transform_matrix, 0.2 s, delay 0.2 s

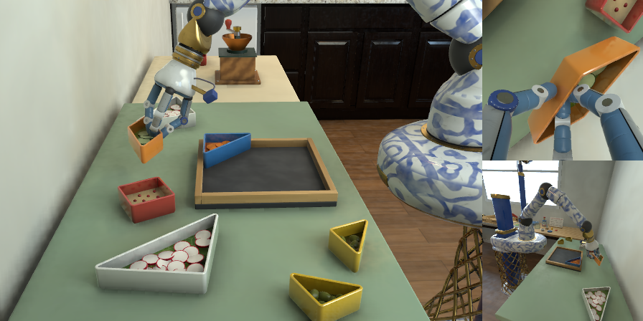R 678 -78 94, 44 22 -87, 80 34 49, 4, tips 0 -16 146, 7 4 146, -6 3 146. Base. Camera 553 842 459, -5 -90 -43, -100 6 1
matrix: -0.404 0.803 0.438 0.678 0.914 0.339 0.221 -0.078 0.029 0.490 -0.872 0.094; gripper: 0.004; thumb: 0.000 -0.016 0.146; index: 0.007 0.004 0.146; middle: -0.006 0.003 0.146
base: 0.000 0.000 0.000

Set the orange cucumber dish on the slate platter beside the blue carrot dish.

matrix: -0.145 0.868 0.475 0.575 0.988 0.105 0.109 -0.038 0.044 0.486 -0.873 0.104; gripper: 0.000; thumb: 0.000 -0.011 0.144; index: -0.001 -0.001 0.142; middle: 0.001 -0.001 0.142
